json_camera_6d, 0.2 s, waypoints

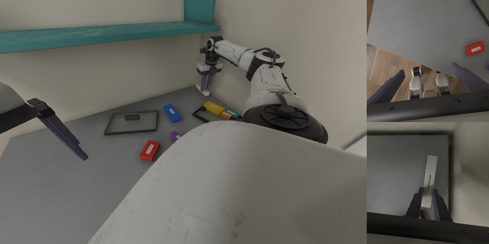R 134 -210 803, -6 61 79, 93 -25 26, 25. L -249 109 223, 0 73 68, 47 -60 65, 128. Base. Head -62 43. Camera 456, 0 -73 -68
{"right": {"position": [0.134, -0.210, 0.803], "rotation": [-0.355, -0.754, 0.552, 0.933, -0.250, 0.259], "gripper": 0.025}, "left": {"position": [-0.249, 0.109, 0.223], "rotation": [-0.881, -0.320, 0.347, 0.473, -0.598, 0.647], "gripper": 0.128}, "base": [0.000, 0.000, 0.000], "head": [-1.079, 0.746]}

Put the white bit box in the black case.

{"right": {"position": [0.149, -0.184, 0.773], "rotation": [-0.217, -0.779, 0.589, 0.975, -0.151, 0.161], "gripper": 0.019}, "left": {"position": [-0.249, 0.110, 0.223], "rotation": [-0.881, -0.321, 0.347, 0.472, -0.599, 0.647], "gripper": 0.128}, "base": [0.000, 0.000, 0.000], "head": [-1.078, 0.746]}
